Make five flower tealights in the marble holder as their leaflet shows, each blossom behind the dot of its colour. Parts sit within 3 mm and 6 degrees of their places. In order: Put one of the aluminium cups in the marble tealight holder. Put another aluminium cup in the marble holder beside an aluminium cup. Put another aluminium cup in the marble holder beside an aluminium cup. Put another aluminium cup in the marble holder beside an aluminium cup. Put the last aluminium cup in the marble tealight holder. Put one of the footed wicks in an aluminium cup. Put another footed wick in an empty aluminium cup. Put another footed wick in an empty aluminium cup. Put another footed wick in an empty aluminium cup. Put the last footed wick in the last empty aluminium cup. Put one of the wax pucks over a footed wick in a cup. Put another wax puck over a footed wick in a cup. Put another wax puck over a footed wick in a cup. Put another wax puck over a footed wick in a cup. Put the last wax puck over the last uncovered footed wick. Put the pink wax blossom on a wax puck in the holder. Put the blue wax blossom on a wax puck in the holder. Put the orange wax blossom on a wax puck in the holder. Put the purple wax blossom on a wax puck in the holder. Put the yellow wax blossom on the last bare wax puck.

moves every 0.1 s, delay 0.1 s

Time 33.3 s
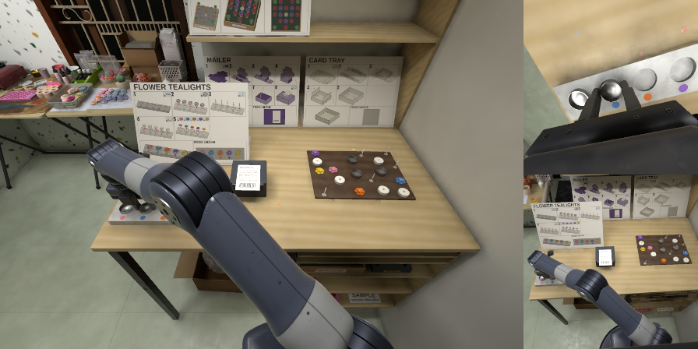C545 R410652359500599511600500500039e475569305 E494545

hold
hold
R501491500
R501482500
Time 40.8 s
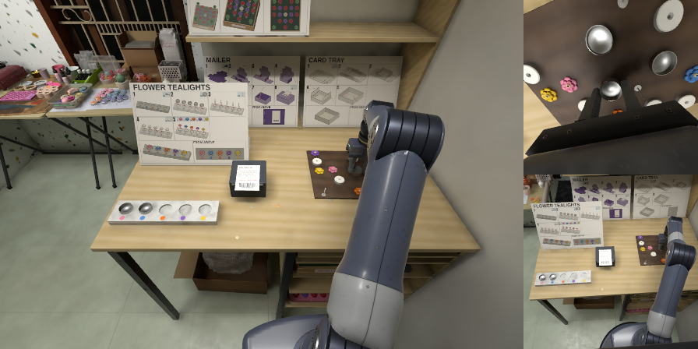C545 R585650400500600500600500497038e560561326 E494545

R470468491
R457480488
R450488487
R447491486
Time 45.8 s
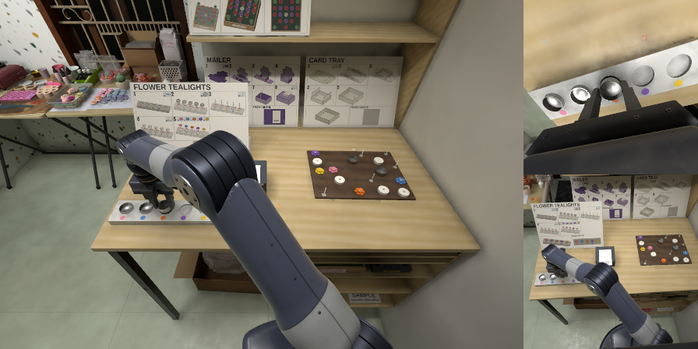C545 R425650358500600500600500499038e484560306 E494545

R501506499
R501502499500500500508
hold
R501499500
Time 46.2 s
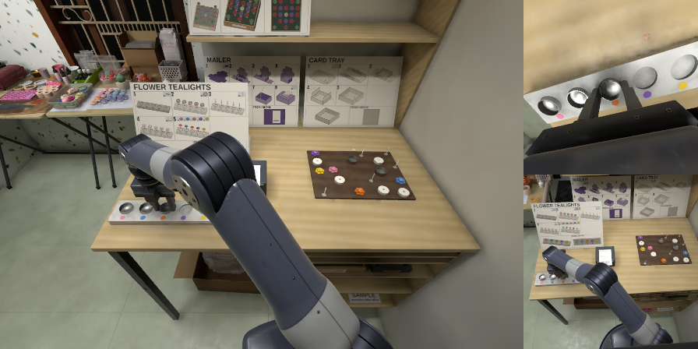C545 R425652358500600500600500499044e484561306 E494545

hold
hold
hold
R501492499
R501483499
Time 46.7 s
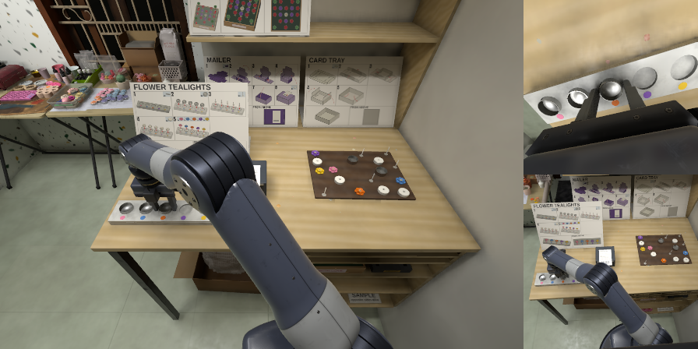C545 R425652358500600500600500499046e484561306 E494545

R502470500
R505459501501500500500
R511454504
R519456506
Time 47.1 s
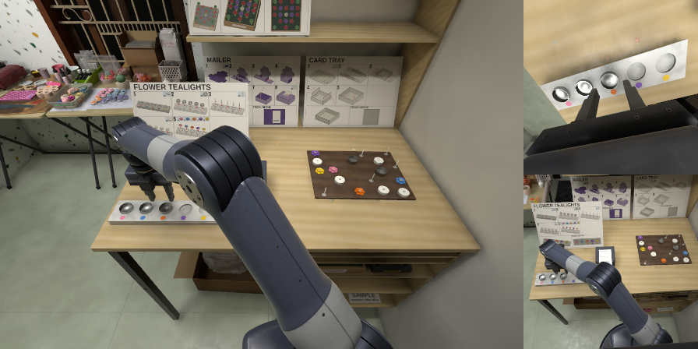C545 R426638358500600501600500499046e487557304 E494545

R528471509500501500500
R536485512501501500500
R543496515501501499500
R548501517501501499500
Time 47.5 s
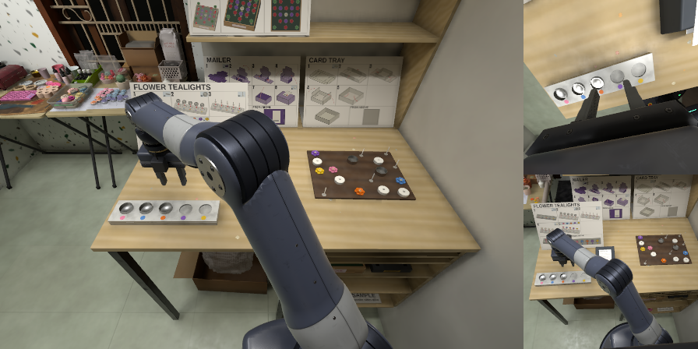C545 R439627363499600502600501498046e495550303 E494545

R550503518
R550503518501501500500
R550503518
R551503518
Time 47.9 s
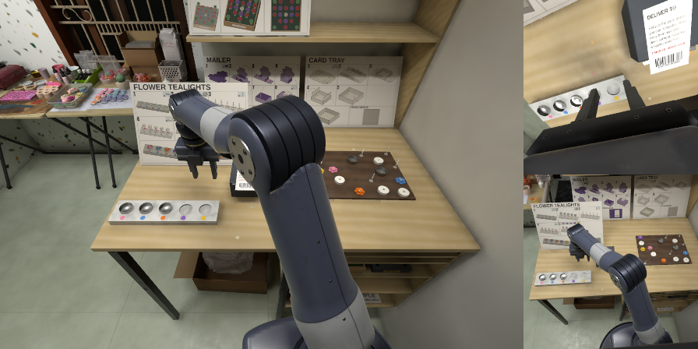C545 R460629372500600503600500497046e505545303 E494545

R551503518501501500500
R549503517
R550503518501501499500
R550503518501501499500
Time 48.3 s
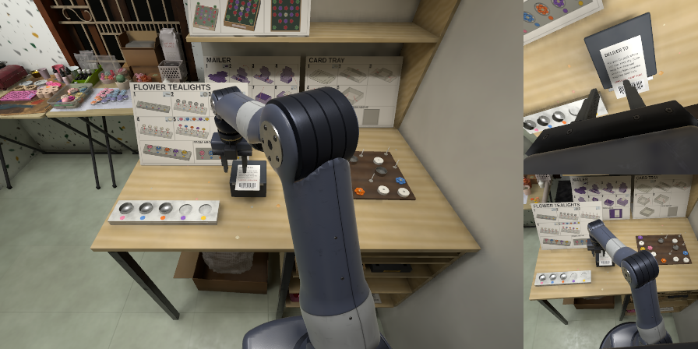C545 R482631380499600503600501496046e514543305 E494545

R551503518
R550503517501501499500
R550503518502501499500
R549503517
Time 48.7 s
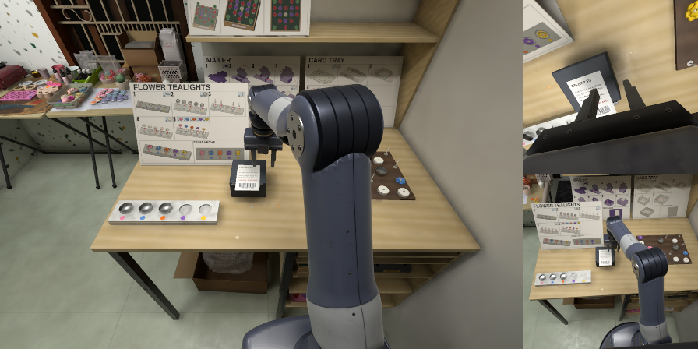C545 R504632388500600505600500494046e523543308 E494545

R550503517501501500500
R550503518501501500500
R549503518
R549504518501501500500
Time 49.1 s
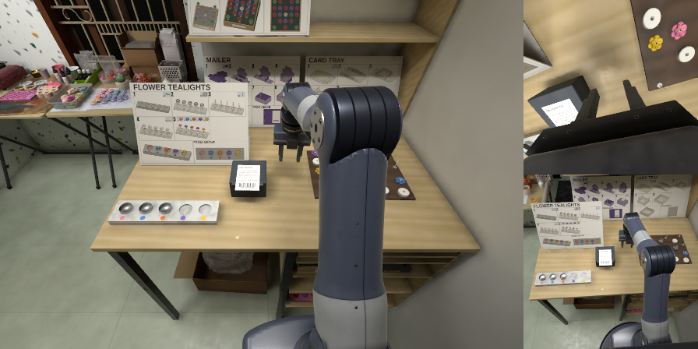C545 R525634396500600506600500493046e531545313 E494545

R550503518
R550503517501501499500
R549503517502501499500
R549503517
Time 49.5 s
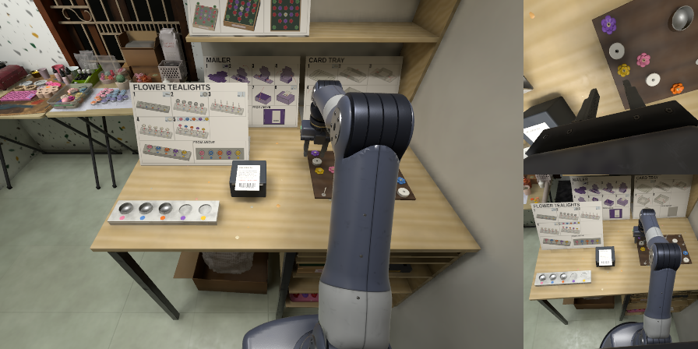C545 R547636405500600507600500492046e540551319 E494545

R549503517501501500500
R550503518501501500500
R550503518501501499500
R548505517501501499500
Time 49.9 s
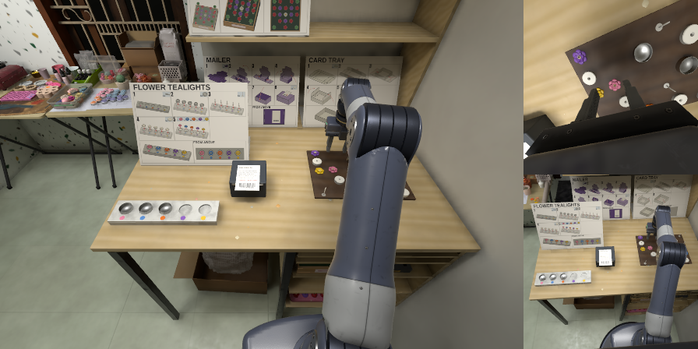C545 R569637413500600509600501491046e550559326 E494545

R544510515
R538515513501501500500
R523517508
R509514503
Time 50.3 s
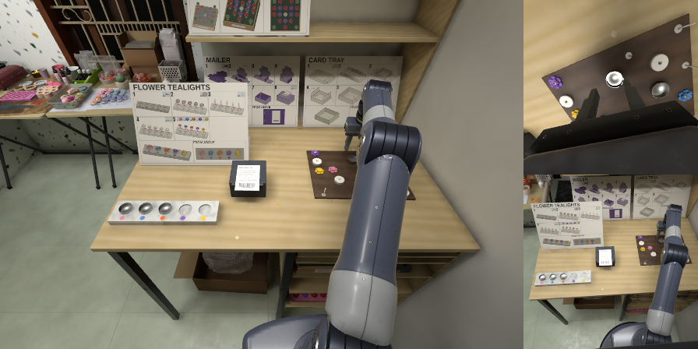C545 R586643420500600509599501490046e560572334 E494545

R502507500501500499500
hold
R499499499
hold
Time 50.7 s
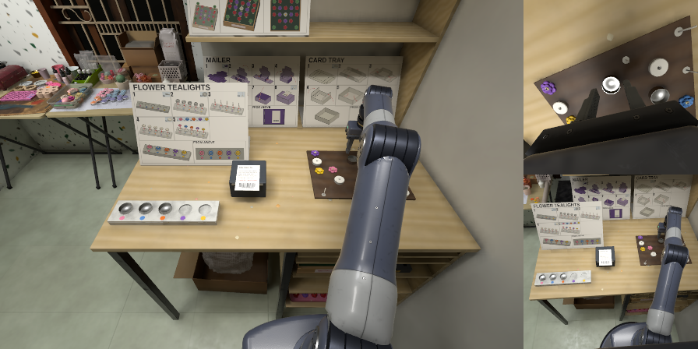C545 R588646420501599510599500490046e561575335 E494545

hold
hold
R499499499
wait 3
R499505499
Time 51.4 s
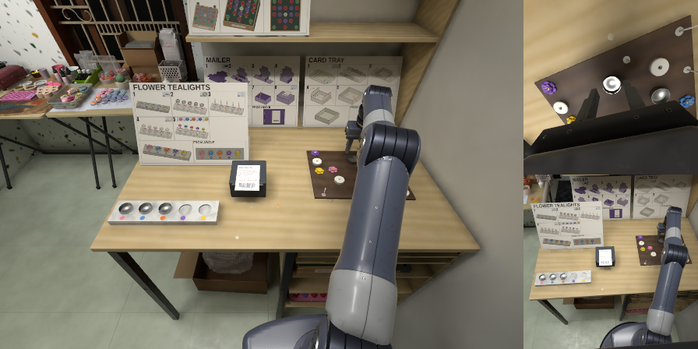C545 R587646420501599510599500490046e561574335 E494545

R499511499
R500515499
R500515499
R500512499
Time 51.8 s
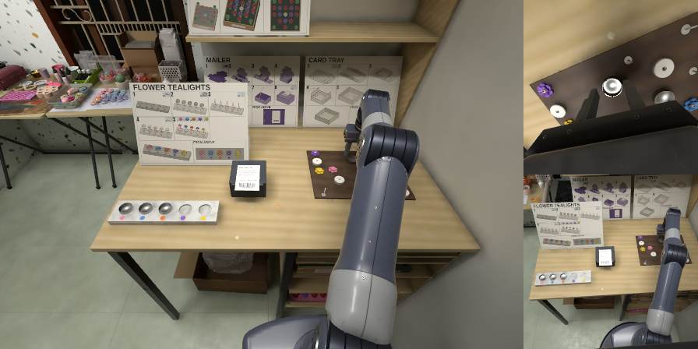C545 R587650420501599510599500490046e561575335 E494545

R500507499
R500503499
R500501499
hold
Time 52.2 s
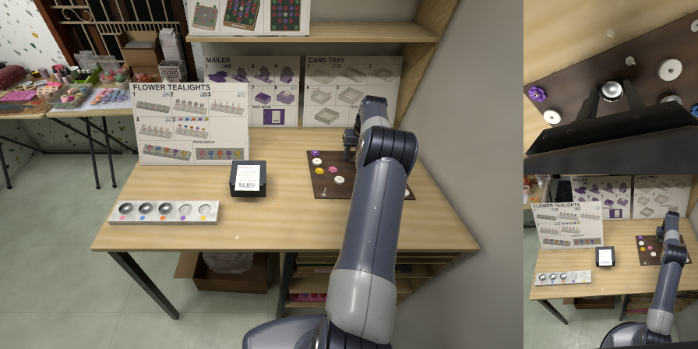C545 R587654420501599510599500490046e561577336 E494545

R500499499500500500497
hold
hold
R500499499500500500497
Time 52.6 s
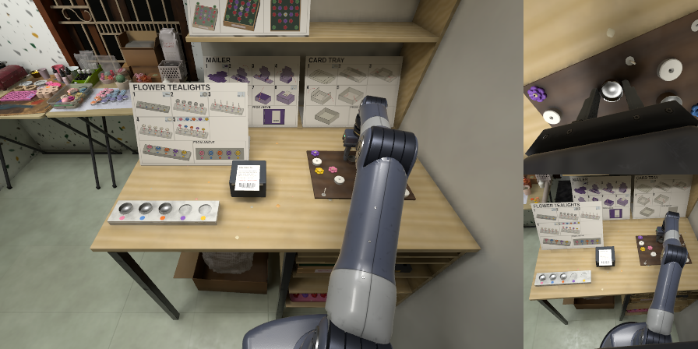C545 R587654420501599510599500490043e561577336 E494545

hold
R500500499501500500497
hold
R500499499500500500497
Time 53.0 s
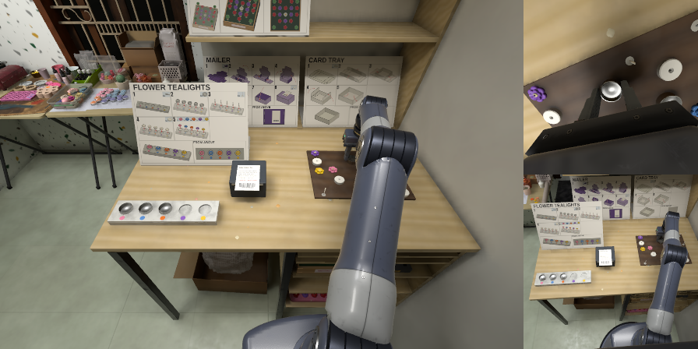C545 R587654420501599511599500490039e561576336 E494545

hold
hold
hold
hold
R500492500
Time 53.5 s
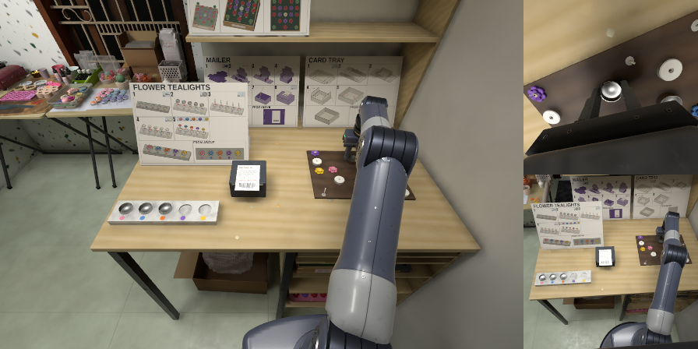C545 R587654420501599510599500490038e561576336 E494545

R498483499
R493471497
R486464493
R473469488
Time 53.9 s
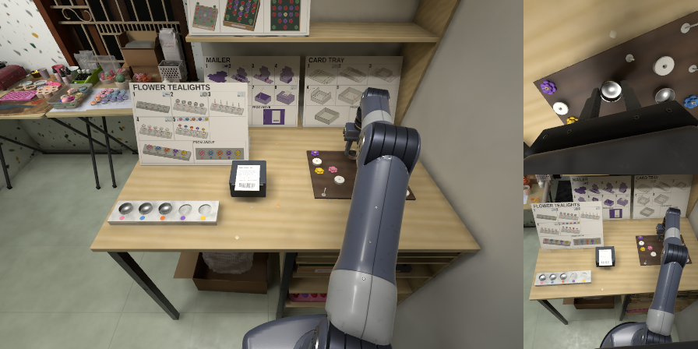C545 R585645419501599511599500490038e560573334 E494545

R461479484500499500500
R454486481
R452491479
R451493479500499500500
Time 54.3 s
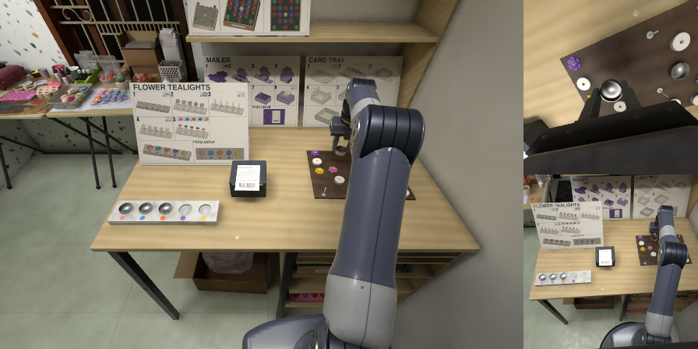C545 R568637412501599511600500491038e552560327 E494545

R451493480
R450493479500499501500
R450493479499499501500
R451493479
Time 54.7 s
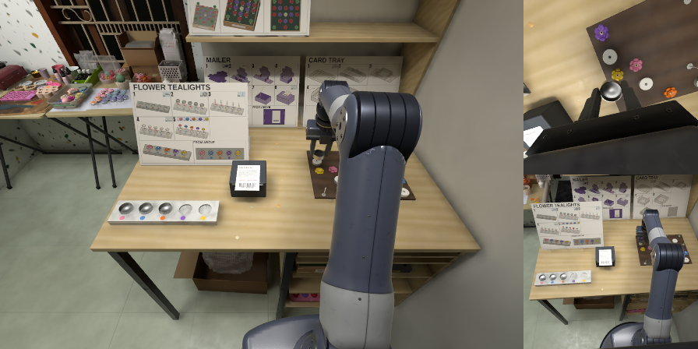C545 R546635403501599511600500492038e542550318 E494545

R451493479500499500500
R451493479500498500500
R451493479
R451493479500499501500
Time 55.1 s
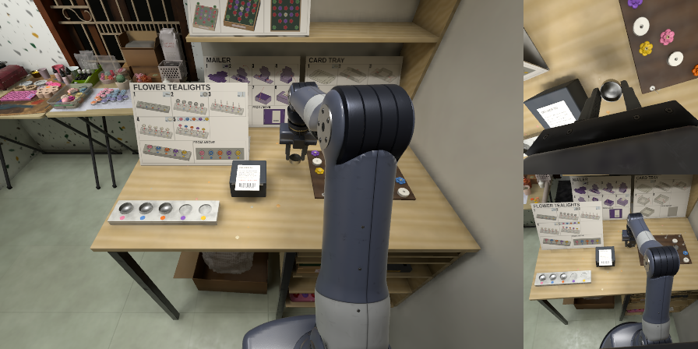C545 R525632395501599511600499494038e533544311 E494545

R450493480
R451493480
R452493479500499500500
R451494479
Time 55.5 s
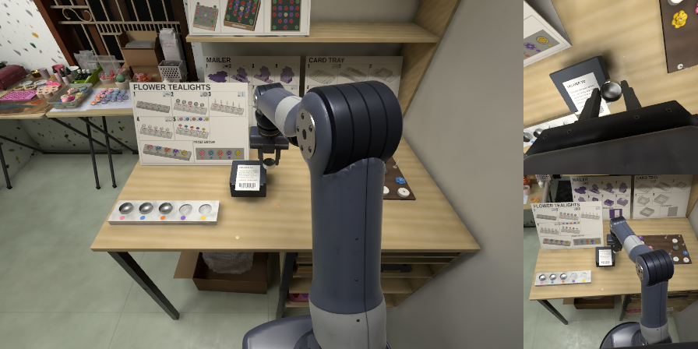C545 R503629386501599511600500494038e525540304 E494545

R452494480500499501500
R452493480
R451493480500499501500
R450493479
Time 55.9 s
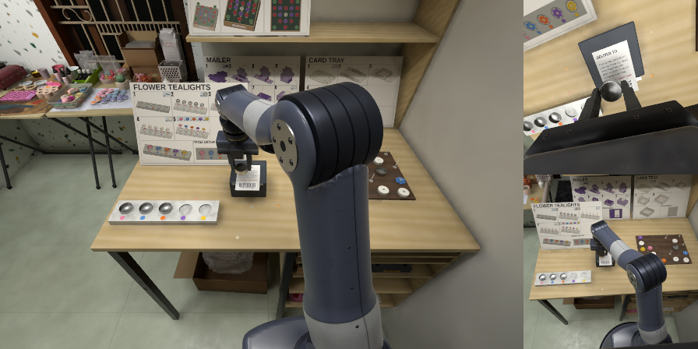C545 R481626377501599511600500496038e518539299 E494545

R451493479499499500500
R452493480
R452495480500499501500
R455497481
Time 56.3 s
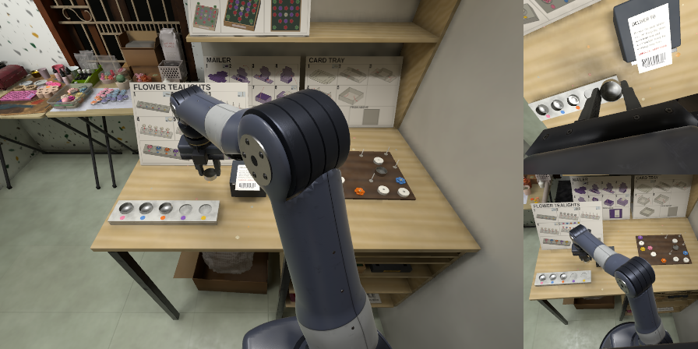C545 R460624368501599510600499497038e509540297 E494545

R461502483500499501500
R469517487
R477533490500499500500
R487541494
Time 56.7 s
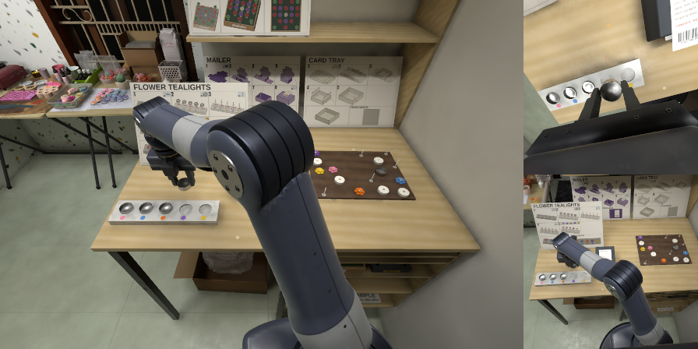C545 R443629361500599511600500498038e501544297 E494545

R493543496500499501500
R498533498
R500521499
R500509499
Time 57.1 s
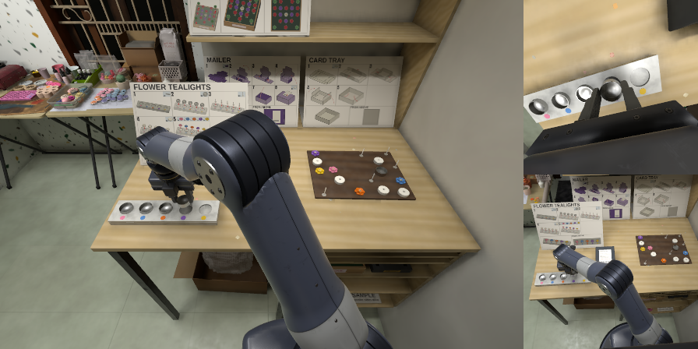C545 R440645360500599511600500499038e495549300 E494545

hold
hold
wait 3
R502499500
hold
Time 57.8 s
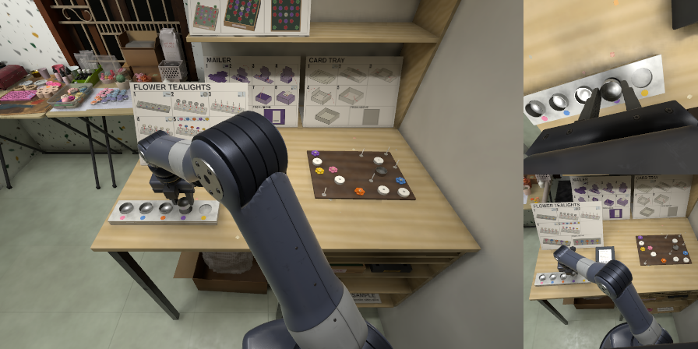C545 R440646360500599511600500499038e494549301 E494545

R502499500
hold
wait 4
R500501498
R500504496
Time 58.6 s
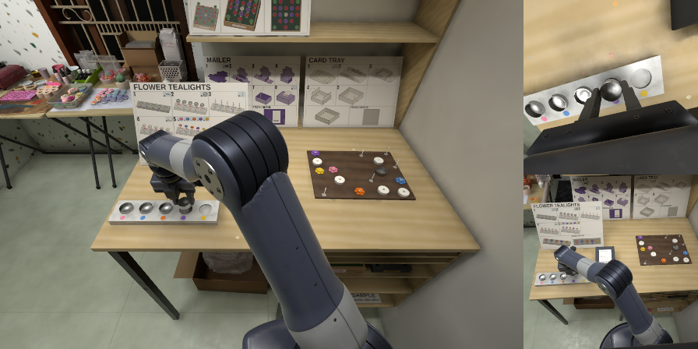C545 R441646360500599511600500499038e494549301 E494545

R500506496500499500500
R501506498
R501508499
R501509499
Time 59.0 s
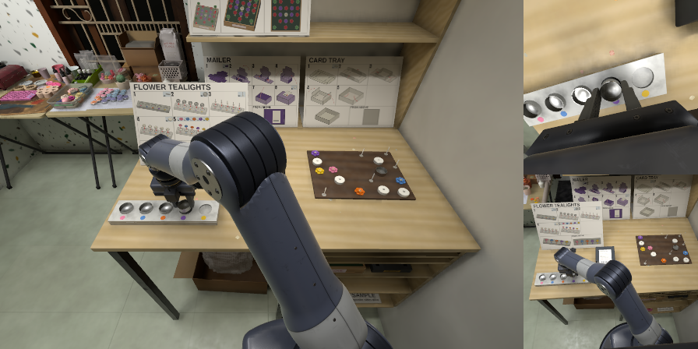C545 R440649359500599511600500500038e494550301 E494545

R501507499
R501502499500500500508
hold
hold
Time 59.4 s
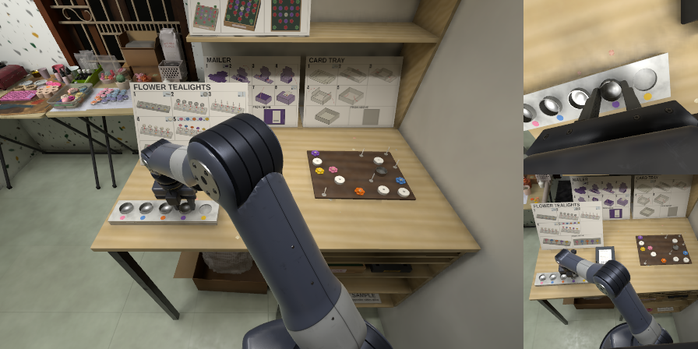C545 R440652359500599510600500500038e493551302 E494545

hold
hold
hold
R501492500
R501482500
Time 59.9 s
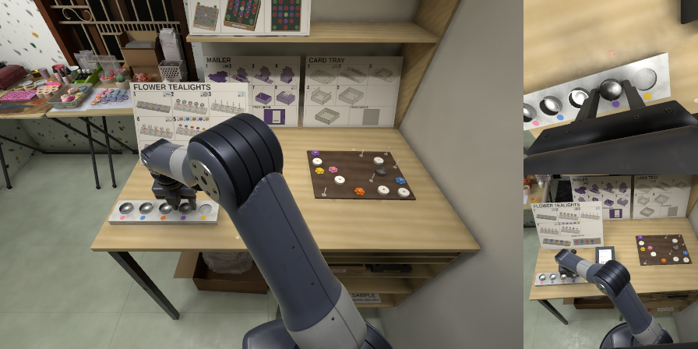C545 R440652358500599510600500500046e493551302 E494545

R503468500
R506457501
R514453503499501500500
R522458504
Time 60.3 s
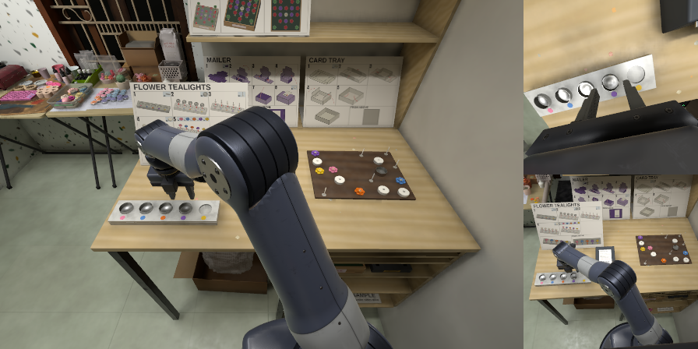C545 R442636359500599510600500500046e497547299 E494545

R532474508
R542490510499500500500
R549501512
R553504513499501500500
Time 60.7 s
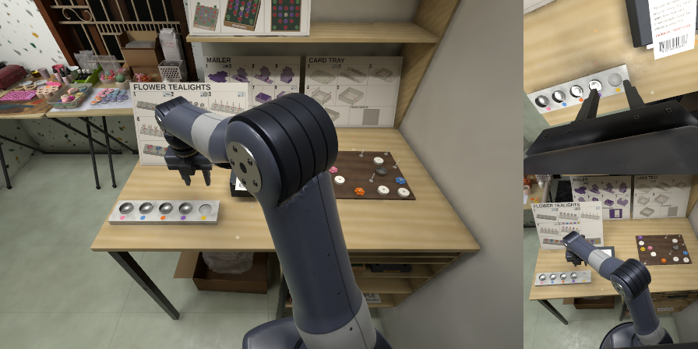C545 R457628363500600509600500499046e506541296 E494545

R553505513
R555505513499500499500
R554505513499500499500
R554505513
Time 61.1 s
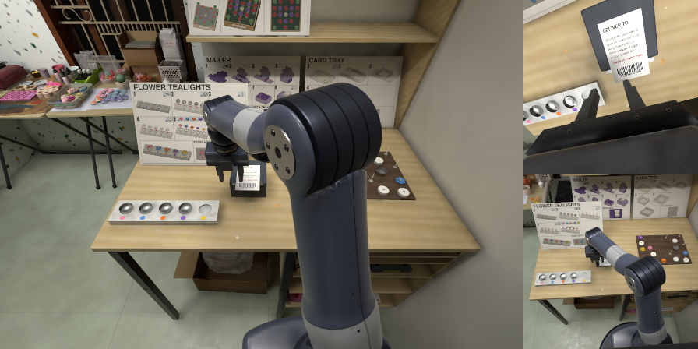C545 R480630369500600507600500499046e516538296 E494545

R554505513499501500500
R553505512
R553505513
R554505513499501499500
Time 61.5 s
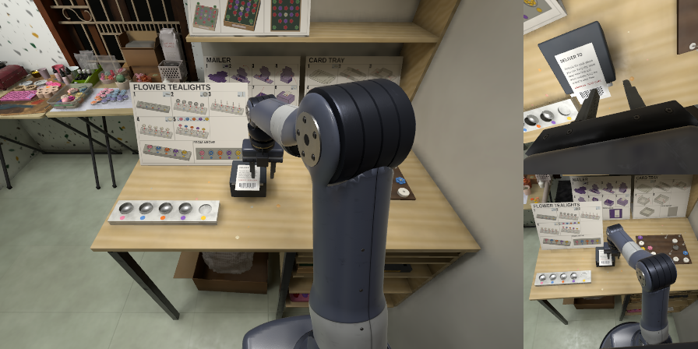C545 R503633375499600506600501498046e524537298 E494545

R554506513
R554506513
R554505513499500500500
R553505513
